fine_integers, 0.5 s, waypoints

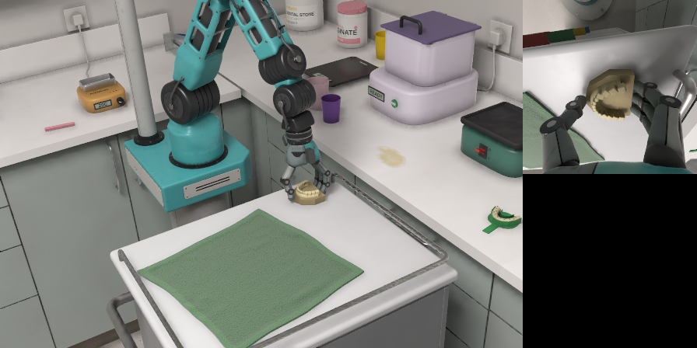R 136 -370 36, -1 -15 -99, 100 -6 0, 59, tips 0 -39 122, 19 34 123, 0 35 123, -19 35 123. Camera -531 -1489 859, 38 77 -51, 87 -48 -7
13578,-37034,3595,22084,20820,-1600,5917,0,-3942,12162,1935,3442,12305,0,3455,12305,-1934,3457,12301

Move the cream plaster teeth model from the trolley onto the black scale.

15027,-34408,10595,22085,20822,-1601,4417,0,-2433,12058,1935,2576,12218,0,2585,12218,-1935,2585,12215
